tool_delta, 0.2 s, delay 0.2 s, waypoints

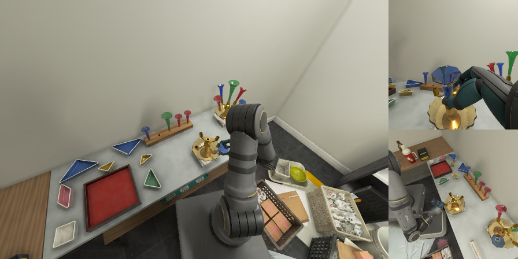R 140 570 362, -80 60 2, -27 -39 88, 14, tips 13 21 104, 13 56 105, 6 38 53. Camera 769, 2 76 65, 100 -3 0

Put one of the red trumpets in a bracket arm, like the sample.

R495506468500500500507t500495500i500506500m500499507
